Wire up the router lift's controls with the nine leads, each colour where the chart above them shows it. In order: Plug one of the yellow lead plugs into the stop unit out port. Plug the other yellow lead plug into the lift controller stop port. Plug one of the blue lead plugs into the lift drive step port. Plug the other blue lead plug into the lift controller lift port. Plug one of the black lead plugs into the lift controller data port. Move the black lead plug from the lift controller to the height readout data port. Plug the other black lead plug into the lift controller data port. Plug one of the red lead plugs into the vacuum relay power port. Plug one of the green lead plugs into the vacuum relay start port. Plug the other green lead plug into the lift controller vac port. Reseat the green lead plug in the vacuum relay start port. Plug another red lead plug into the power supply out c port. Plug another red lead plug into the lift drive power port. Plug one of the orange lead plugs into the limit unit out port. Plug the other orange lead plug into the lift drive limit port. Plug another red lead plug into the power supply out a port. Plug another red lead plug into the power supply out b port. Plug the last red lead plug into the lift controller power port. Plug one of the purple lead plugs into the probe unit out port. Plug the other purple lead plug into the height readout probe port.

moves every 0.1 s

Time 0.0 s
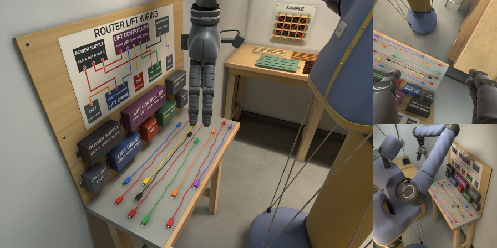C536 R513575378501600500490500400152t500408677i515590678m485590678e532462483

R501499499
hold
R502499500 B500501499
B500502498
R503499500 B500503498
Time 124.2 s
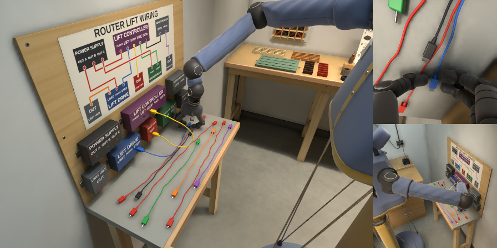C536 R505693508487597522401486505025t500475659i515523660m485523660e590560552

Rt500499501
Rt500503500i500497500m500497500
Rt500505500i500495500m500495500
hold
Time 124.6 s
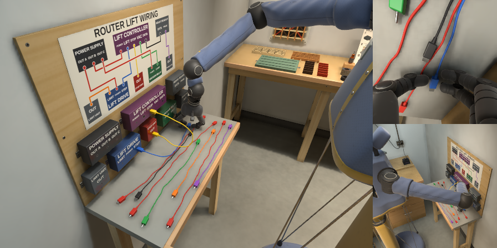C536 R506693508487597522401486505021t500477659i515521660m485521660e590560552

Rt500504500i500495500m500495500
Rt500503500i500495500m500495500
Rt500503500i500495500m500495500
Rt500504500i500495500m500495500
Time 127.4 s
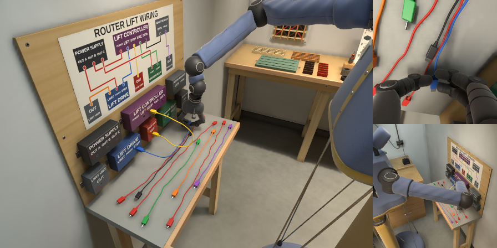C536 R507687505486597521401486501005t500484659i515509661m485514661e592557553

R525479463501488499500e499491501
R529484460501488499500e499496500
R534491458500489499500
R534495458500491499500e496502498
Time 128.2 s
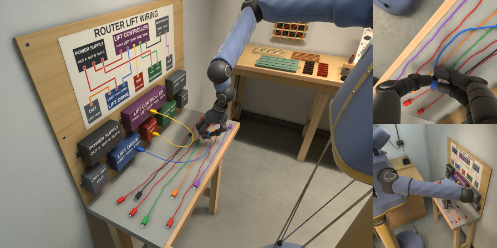C536 R531681471481597518404486474005t500484659i515509661m485514661e581553548

R509502448500495499500e452493466
R497500448500495499500e451495461
R488498450500495499500
R479496453500494499500e458492461
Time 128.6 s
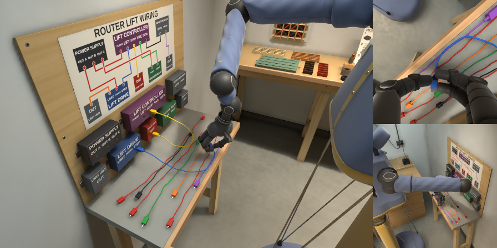C536 R531681449481597517407487467005t500484659i515509661m485514661e560552532

R472492458500493499500e459479460
R464488463500491500500e468479467
R461485469500490500500e479485476
R458481477500489500500
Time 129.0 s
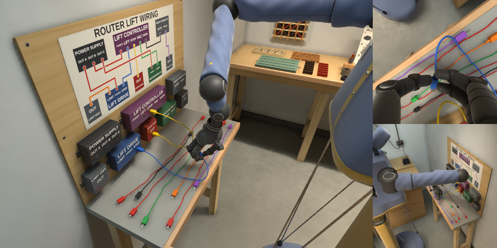C536 R517678434480597515411488456005t500484659i515509661m485514661e545544516

R457478483500488499500
R456475490501486500500
R456471496501484500500
R459468504500484500500e505473509
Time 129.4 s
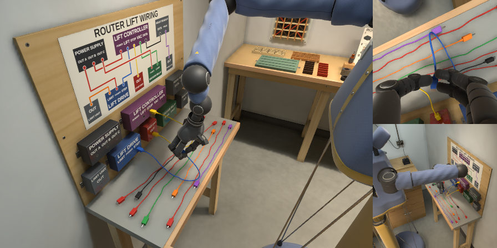C536 R498668429478597512422490439005t500484659i515509661m485514661e542536513

R462465511500484500500
R467464517501483500500
R470463522501483500500e517483521
R473462526500484500500e522485526
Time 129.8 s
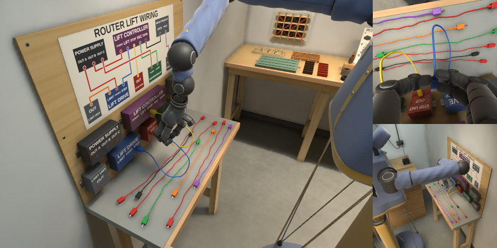C536 R483653436476597507439491421005t500484659i515509661m485514661e546525519

R476465527500485500500e521482523
R477470525501487501500e516483517
R479480520501491500500e510491510
R483489512500495500500e505496505
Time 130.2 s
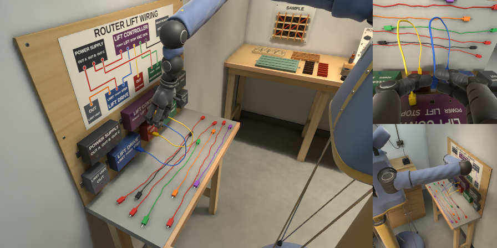C536 R473641447475597503455491411005t500484659i515509661m485514661e553518526

R489497506
R495499502
hold
R501498499501501501500
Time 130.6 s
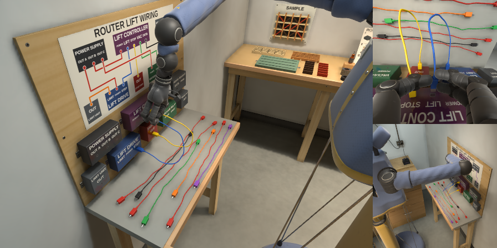C536 R470641449475597502456491411005t500484659i515509661m485514661e554517526

hold
hold
hold
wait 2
R497500500499499501500
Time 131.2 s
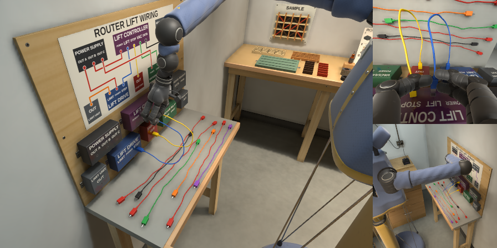C536 R470641449475597503456491411005t500484659i515509661m485514661e553517526

R494500502498498502500
R493500503497499502500
R492499503497499502500
R493499503
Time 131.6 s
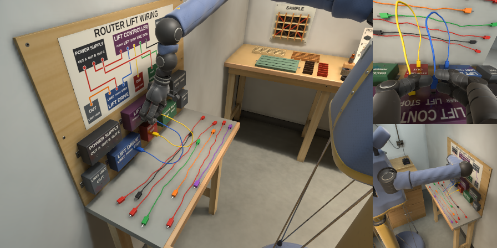C536 R467641450472596499458487410005t500484659i515509661m485514661e556519529

R494499502
R494500502
R492500502
R490500504t500527480i500476484m500475486
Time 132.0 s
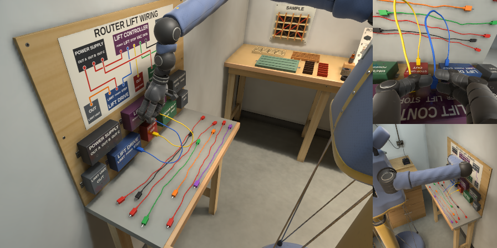C536 R466641451472596499457486411005t500484659i515509661m485514661e556520529

R488500505
R486500506
R486503506t500527480i500475483m500474484
R486503506
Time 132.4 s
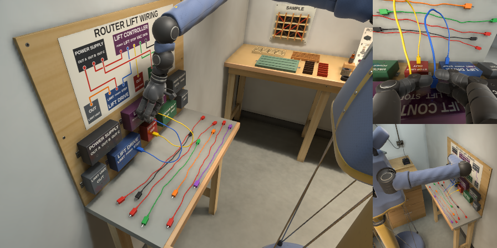C536 R464640452473596500456487411005t500484660i515509662m485514662e555520528

R488504505
R491504503
R495504502
R498504500t500528479m500474483
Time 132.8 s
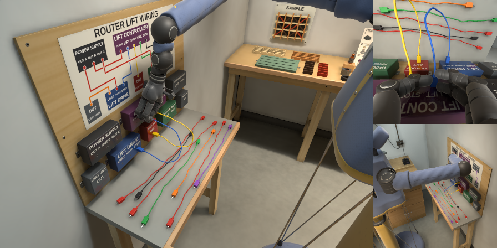C536 R463640452473596500457488411005t500484660i515509662m485514662e554520527

R500504499e504500504
Re504501504
hold
hold
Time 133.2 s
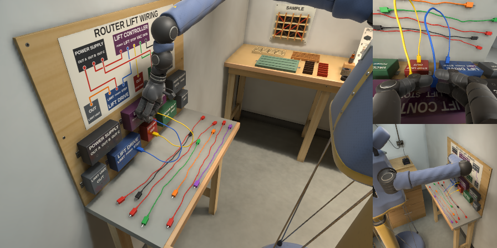C536 R463640452473596500457488411005t500484660i515509663m485514662e554518527

hold
R499502499t500526482i500478484m500477485
R499501499t500513490i500491491m500489491
R499500499t500498498i500508496m500503496
R499498499t500492500i500513498m500509498
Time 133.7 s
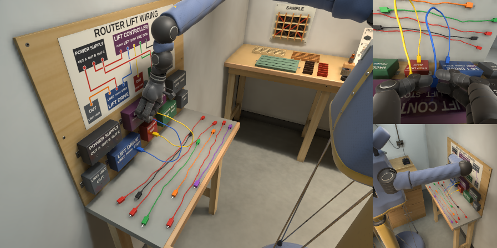C536 R463640452473596500457487410007t500484658i515512659m485515660e555518527

Rt500490501i500514499m500510498
R501498498t500490502i500510501m500508501
R503496498t500492501i500503500m500503500
R506492500t500493500
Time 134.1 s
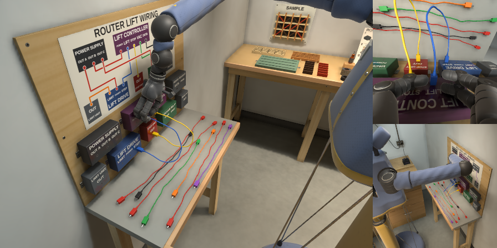C536 R463639452472596499458487410027t500474659i515523660m485523660e555518528

R511487503500502500500t500496500m500499500
R518483507500505500500t500501500
R529484515500510499500t500504500
R539489523501515499500
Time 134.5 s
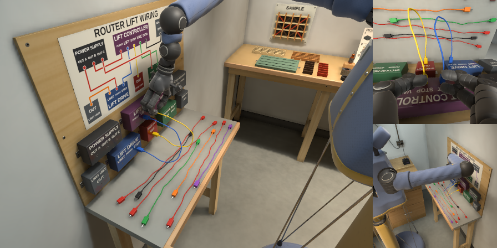C536 R472633458473596502448487415026t500474659i515523660m485523660e561515533

R544497529501517498500e524498521
R544506530501518498500e523499519
R540516529501519498500
R537526528501519498500
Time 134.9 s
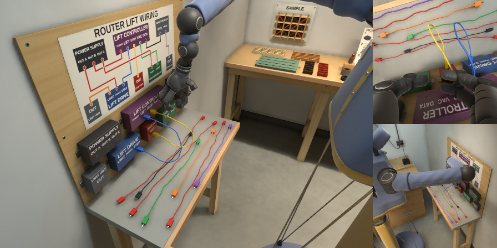C536 R490637471476597509428489432024t500476659i515523660m485523660e571514541

R530533526501519498500
R525540523501519497500e506524507
R519544520501520497500e498526501
R515544516501520498500e496527499
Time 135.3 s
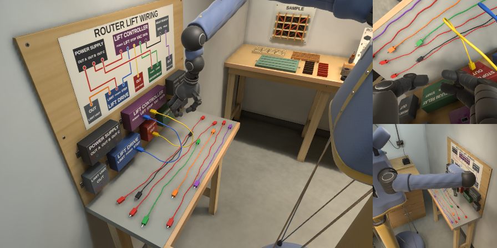C536 R500654481483597516411492455024t500476659i515523660m485523660e574524545

R511542513501519499500
R509539511501519499500
R506533509501519498500
R505530507500520498500
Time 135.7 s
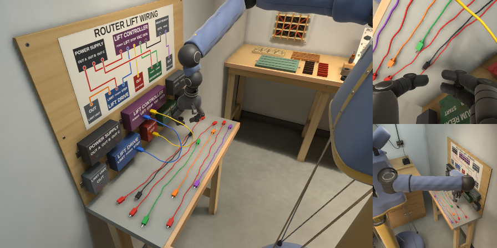C536 R503671486491597520402495482024t500476659i515523660m485523660e571535543

R504525505500519498500
R504521504500519499500e493516493
R503517504500519499500
R503513504500520499500
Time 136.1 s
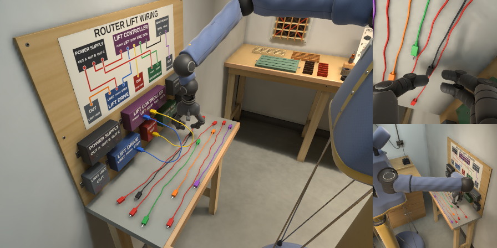C536 R505680489499598521401497511024t500476659i515523660m485523660e569542540

R504510502499519498500
R504508502499519499500
R503507502500518499500
R503508502500515499500
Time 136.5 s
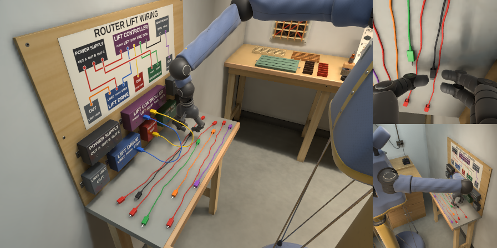C536 R506684490507598520407500537024t500476659i515523660m485523660e568548539

R502508500500509499500
R502508499500505500500
R501504499
hold
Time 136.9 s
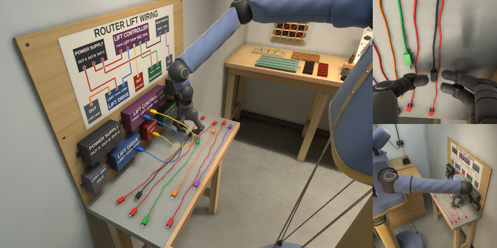C536 R507687490509598519410500543024t500476659i515523660m485523660e568551539

hold
hold
hold
R502500498500495500500e500499500
R503501497500490500500e499496500
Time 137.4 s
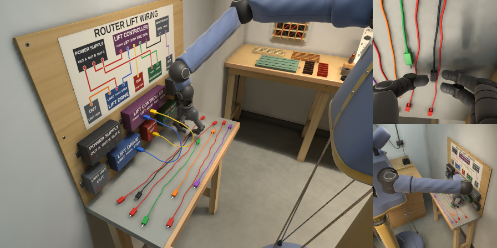C536 R507687490508598519408500539024t500476659i515523660m485523660e568551539

R504502496500485500500
R505503496500483499500
R505504497500485500500
R504505498500489500500
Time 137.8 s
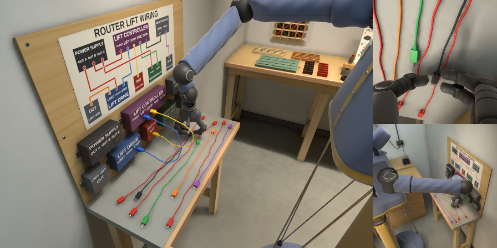C536 R509690489504598520402500518024t500476659i515523660m485523660e568550539

R503507498500493500500
R502507497
R503506497
R505503497
